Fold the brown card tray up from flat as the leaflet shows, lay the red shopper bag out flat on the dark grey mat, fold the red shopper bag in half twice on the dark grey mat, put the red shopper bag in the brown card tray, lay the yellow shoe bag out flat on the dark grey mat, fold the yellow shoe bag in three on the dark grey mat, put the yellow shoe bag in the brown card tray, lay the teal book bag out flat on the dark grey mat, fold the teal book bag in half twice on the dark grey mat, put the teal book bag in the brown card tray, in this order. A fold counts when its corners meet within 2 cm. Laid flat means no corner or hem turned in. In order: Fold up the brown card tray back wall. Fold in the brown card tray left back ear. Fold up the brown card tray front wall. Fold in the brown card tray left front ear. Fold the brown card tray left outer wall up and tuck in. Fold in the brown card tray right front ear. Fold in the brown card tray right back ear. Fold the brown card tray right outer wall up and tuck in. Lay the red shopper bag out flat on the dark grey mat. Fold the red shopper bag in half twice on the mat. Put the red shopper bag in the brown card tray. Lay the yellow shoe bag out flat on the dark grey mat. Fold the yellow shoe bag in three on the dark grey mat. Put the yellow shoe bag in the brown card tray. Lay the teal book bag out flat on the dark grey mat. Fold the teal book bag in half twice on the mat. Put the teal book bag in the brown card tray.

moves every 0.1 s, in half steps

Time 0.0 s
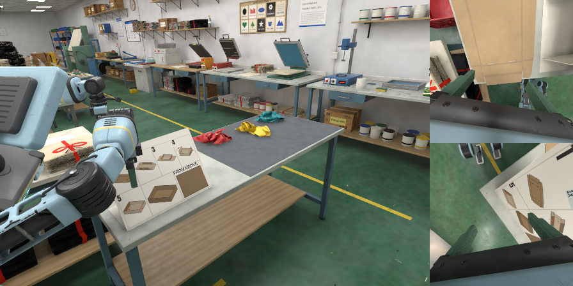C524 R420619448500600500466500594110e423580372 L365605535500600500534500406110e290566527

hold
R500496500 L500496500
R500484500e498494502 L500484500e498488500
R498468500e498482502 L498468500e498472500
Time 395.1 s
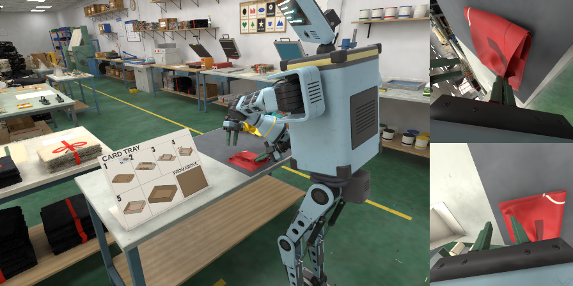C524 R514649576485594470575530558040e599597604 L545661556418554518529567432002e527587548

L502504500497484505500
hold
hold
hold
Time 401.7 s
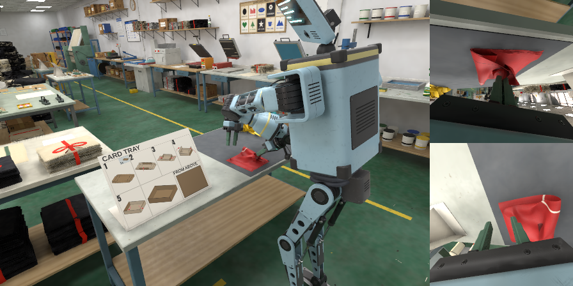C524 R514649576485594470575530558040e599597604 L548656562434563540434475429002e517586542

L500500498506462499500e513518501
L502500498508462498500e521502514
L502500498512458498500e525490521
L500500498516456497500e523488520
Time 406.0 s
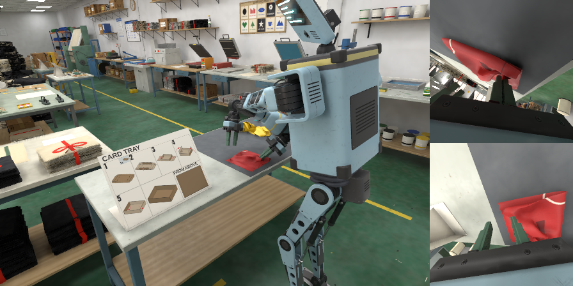C524 R514649576485594470575530558040e599597604 L553664566422561489539535415002e536586552

L508500519525490503500
L504500511515494503500
hold
hold
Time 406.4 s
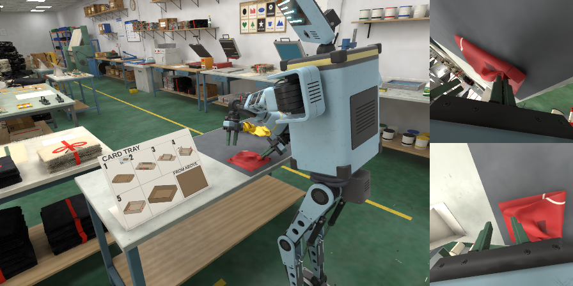C524 R514649576485594470575530558040e599597604 L554664569421561493542546422002e538587553

hold
L500500500500500500506
hold
L500500500500500500506
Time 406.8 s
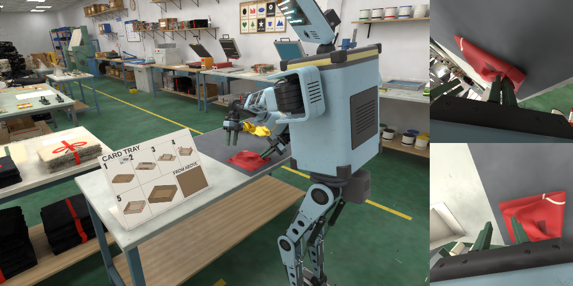C524 R514649576485594470575530558040e599597604 L554664569421561493542546422011e538587553

hold
L502498500
L508494500
L515488501
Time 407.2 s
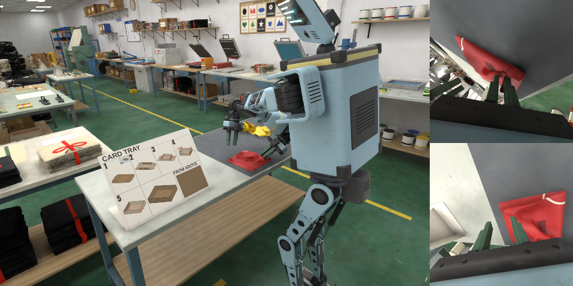C524 R514649576485594470575530558040e599597604 L555663569421561493542546422012e538586553

L517486503
L515484503
L515486503
L516488501e504504499
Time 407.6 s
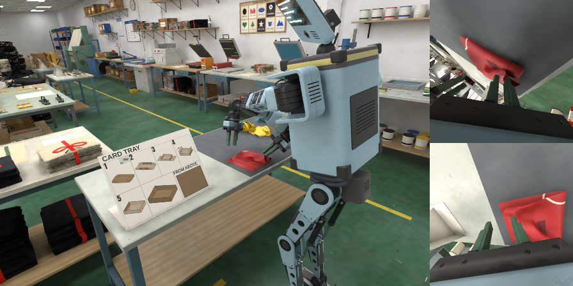C524 R514649576485594470575530558040e599597604 L559660569421561493542546422012e540585554

L510492500e500506498
hold
hold
hold
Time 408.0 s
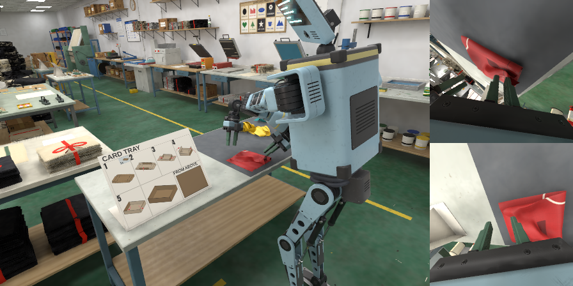C524 R514649576485594470575530558040e599597604 L560659569421561493542546422012e540586553

L503494493515498495500
L507490484531496490500
L508488480536496486500
L508488480534496487500
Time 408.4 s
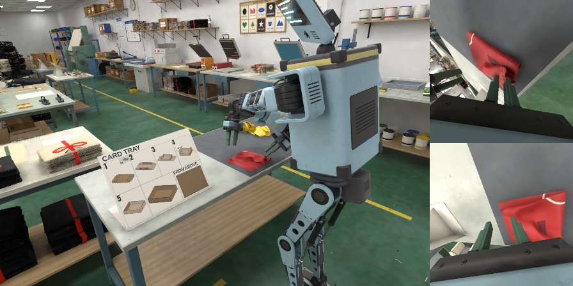C524 R514649576485594470575530558040e599597604 L561657566426568506548558434012e535585552

L508488482534494487500
L508488482534494487500
L507486482534496489500
L505486483534494489500e484496493
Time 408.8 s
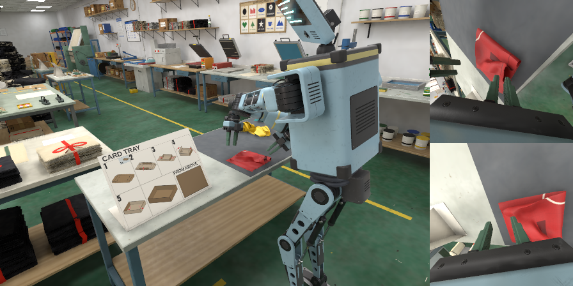C524 R514649576485594470575530558040e599597604 L563654562433571522556568453012e529585550

L505490483532490485500e489484498
L503494483529486482503e485484499
L501498485525484481500e480494492
L499500486520482479500e478496490
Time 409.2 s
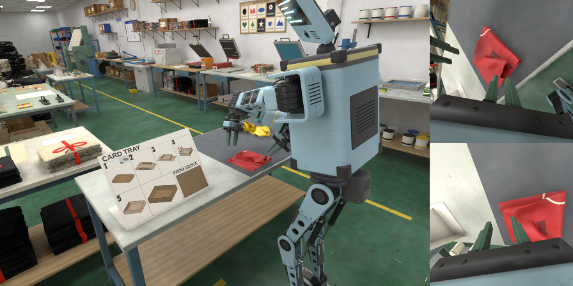C524 R515649576485594470575530558040e599597604 L563653559439574530568568472015e526583549

L498500488518480478500e474498485
L497502486518478478500e467508478
L497502486520478477500e466512474
L498502488519478476504
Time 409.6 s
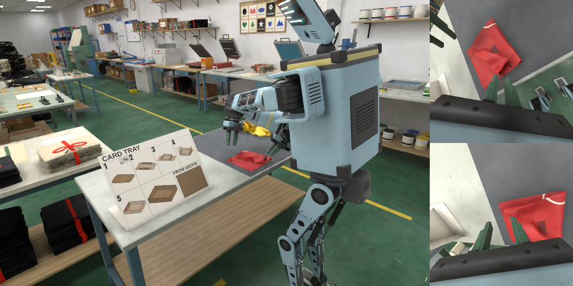C524 R514649576485594470575530558040e599597604 L562653556449579533583556496015e519584545

L500502488517478476500
L498500488518478478500
L498500488520478477500
L498502490519480476503
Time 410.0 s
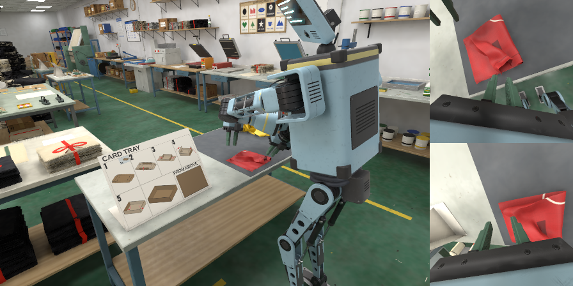C524 R514649576485594470575530558040e599597604 L562653553458583537591539517022e512587538

L498502490519480476500
L498500488520478477500e473512467
L498500488519478476500e475512466
L498500490517478476503
